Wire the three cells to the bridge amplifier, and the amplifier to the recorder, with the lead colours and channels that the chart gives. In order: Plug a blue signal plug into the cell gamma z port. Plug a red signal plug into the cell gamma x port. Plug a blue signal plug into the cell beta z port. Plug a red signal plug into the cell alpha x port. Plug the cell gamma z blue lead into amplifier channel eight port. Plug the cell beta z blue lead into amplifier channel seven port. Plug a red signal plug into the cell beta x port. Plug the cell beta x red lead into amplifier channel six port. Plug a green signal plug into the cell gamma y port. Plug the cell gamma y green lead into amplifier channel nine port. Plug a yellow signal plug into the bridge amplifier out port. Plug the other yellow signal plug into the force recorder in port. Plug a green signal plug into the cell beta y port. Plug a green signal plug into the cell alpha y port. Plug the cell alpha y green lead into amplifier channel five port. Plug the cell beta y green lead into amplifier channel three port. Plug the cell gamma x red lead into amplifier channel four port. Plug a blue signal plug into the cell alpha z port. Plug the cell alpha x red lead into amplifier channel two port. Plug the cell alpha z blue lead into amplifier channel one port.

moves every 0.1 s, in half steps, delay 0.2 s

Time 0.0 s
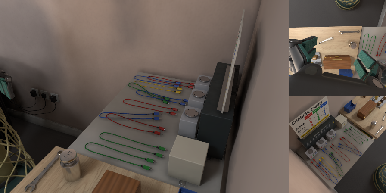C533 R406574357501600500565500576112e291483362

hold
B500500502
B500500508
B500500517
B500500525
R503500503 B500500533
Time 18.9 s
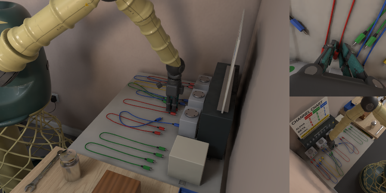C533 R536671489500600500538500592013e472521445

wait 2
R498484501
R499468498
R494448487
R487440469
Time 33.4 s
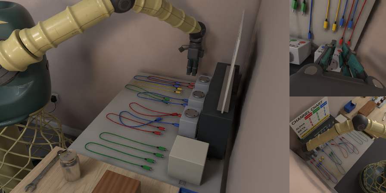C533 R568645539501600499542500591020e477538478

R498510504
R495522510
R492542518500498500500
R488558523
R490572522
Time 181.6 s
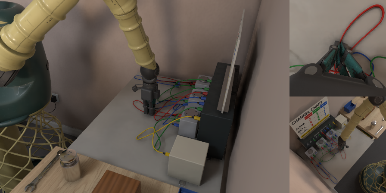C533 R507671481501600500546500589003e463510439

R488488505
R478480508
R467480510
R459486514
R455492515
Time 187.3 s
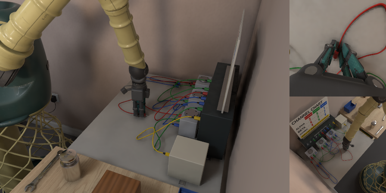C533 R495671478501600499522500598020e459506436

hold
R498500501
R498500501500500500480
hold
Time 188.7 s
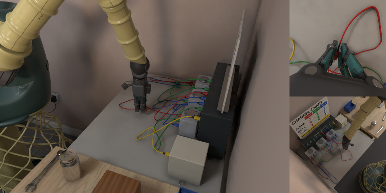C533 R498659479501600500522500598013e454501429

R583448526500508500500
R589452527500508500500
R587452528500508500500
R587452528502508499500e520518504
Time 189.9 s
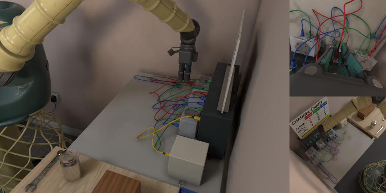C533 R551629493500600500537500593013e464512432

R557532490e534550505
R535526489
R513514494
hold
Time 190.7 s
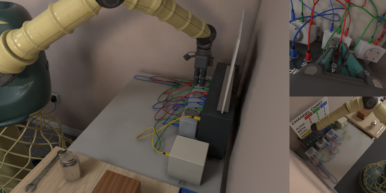C533 R567635491502600500538500592013e473524437

R507498502
R510498502
R511500501
R510500499
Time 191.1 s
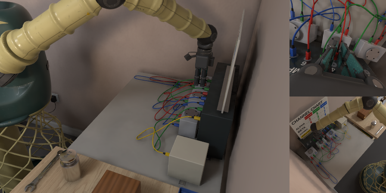C533 R568635491501600500538500592013e474525437

R510500499
R509500498
R510500497
R510498497
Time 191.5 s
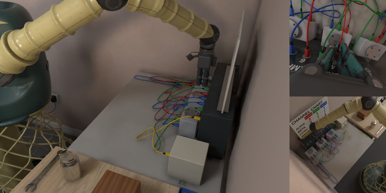C533 R570635491501600500538500592013e475526438

R512500495
R515500495
R512500495500500500500
R516500494
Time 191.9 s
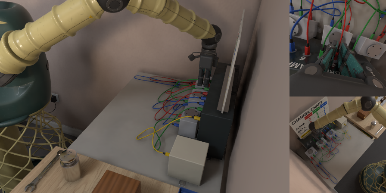C533 R572635490501600500538500592013e475528438

R518500493
hold
hold
R504500499
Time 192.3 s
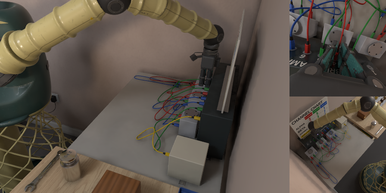C533 R573635490500600500538500592013e476530438

R500500500
R498500501
hold
hold
R497500500500500500510
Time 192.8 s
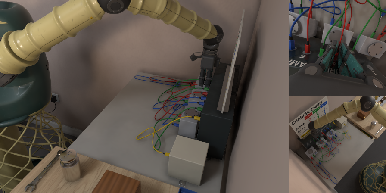C533 R573635490501600500538500592013e476529438

R497500500500500500507
hold
hold
R500492503
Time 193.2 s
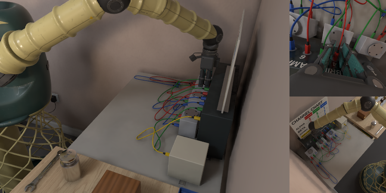C533 R573635490501600500538500592020e476529438

R500476503
R496462511
R489454533e490480513
R483462560500502500500e491482529
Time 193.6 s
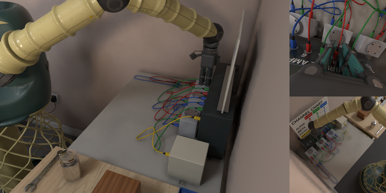C533 R573632490501600500538499592020e475528438

R477486583e496490548
R471506596498502501500e500500558
R471514598e501504562
R471516596500502500500e499504564
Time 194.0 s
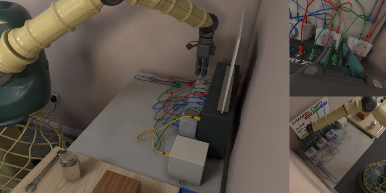C533 R569626504501600500539500592020e474524444

R470514597e498506562
R470514597e498510562
R471518598500502500500e498514565
R475532585
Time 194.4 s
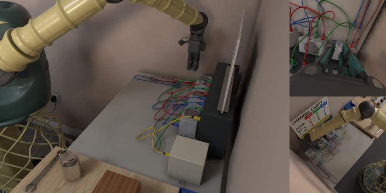C533 R563629525501600499540500592020e474525458

R483556560
R491568529
R497556508
R498536501
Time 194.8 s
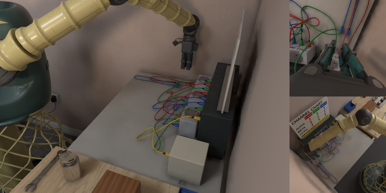C533 R559640541501600499541501591020e475531472

R500514500502500499500
hold
hold
hold
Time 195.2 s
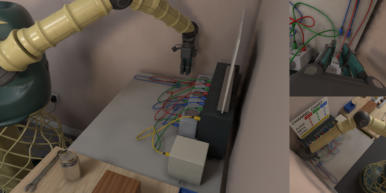C533 R559645541501600500541500591020e476534473

hold
R484508506
R466516513
R444528524e491486511
R431538530500502500500e487486516
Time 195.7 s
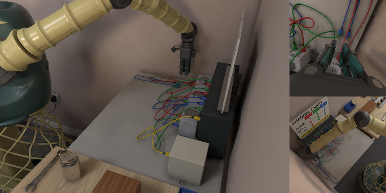C533 R557646542501600500541500591020e476533473

R435558529e494500524
R449572523e501516526
R471576512
R490568503
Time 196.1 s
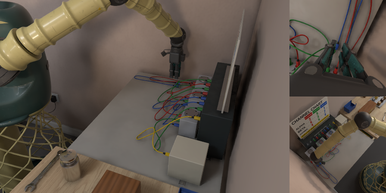C533 R544656548501600500542500591020e474531477

R502548499
R504528499
R512512495
R518504493
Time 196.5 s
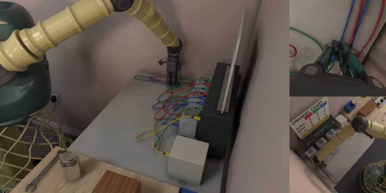C533 R542670549501600500542500591020e476538481

R515500493
hold
hold
hold
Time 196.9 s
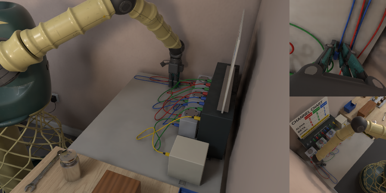C533 R545670547501600500542500591020e477540480

hold
R501502502
hold
R498500501
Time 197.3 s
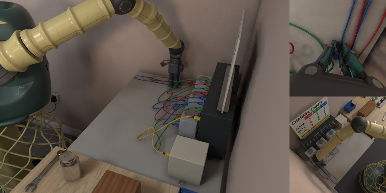C533 R545670548501600500542500591020e477540480

R498500501500500500480
hold
hold
hold
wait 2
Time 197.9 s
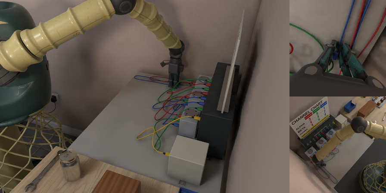C533 R545671548501600500542500591020e477540481

hold
hold
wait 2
R484498506
R471496512
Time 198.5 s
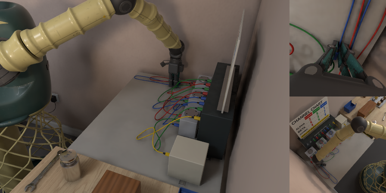C533 R545671548501600500542500591013e477540481

R463488516
R468474515e489474499
R482446507e485464489
R497420500e482454479
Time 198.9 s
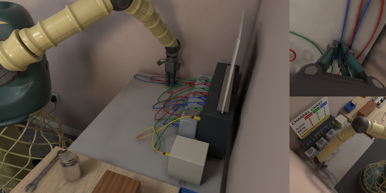C533 R539669550501600500542500591013e475537482

R509402489e481452469
R520404475e484456463
R540422455500498500500e495470451
R554442438500496500500e506488445
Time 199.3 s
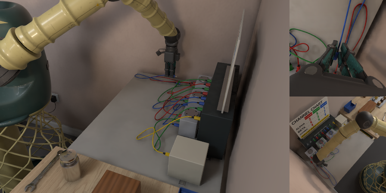C533 R540649548502600500542499591013e470525476

R564462427500496500500e513502444
R565482426500496500500e518514450
R553524439e525530468
R539566456e530546485
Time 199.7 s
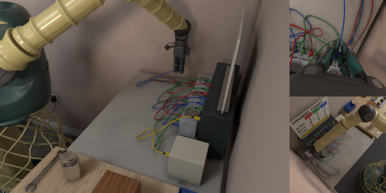C533 R551640536501600500539499592013e472524467

R520590477e528550502
R508590493e525548510
R499570498
R497548500
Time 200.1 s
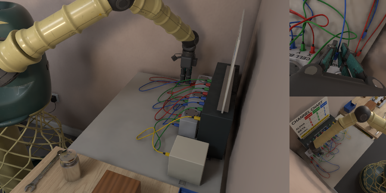C533 R558657527501600500539500592013e479535463

R498522501
hold
hold
hold
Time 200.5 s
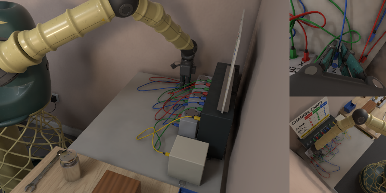C533 R558663527501600500539499592013e480538464

hold
R504500502
R510500502
R510500502
R510500502500498500500
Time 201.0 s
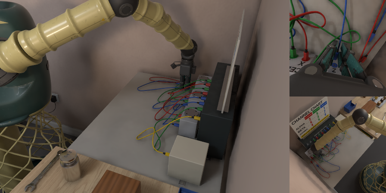C533 R558663528501600500539499592013e480539465

R510498499
R511498498500500500500
R510500497
R509502498
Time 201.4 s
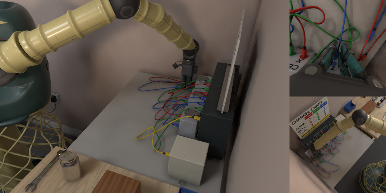C533 R560663528501600500538499593013e481540465

R510500497
R512498495
R515500495
R515500495
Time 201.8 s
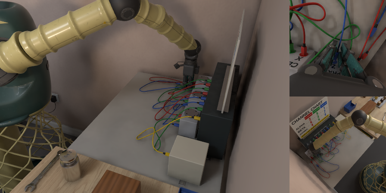C533 R562663527501600500538500592013e482542465

R516500494
R518500493
R516500494
hold
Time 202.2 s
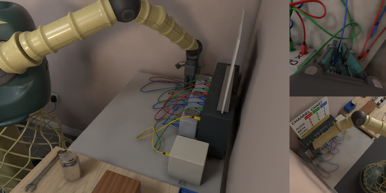C533 R563663527500600500538500592013e482543465

R504500499
R500500500
R498500501
hold
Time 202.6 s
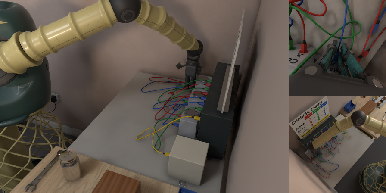C533 R564663526501600500538500592013e482543464

hold
R497498500500500500510
R497498500500500500507
hold
hold
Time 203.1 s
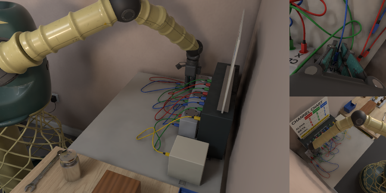C533 R564663526501600500538499592014e482542465

R500494500
R500480500
R500458503
R502434509e489472493
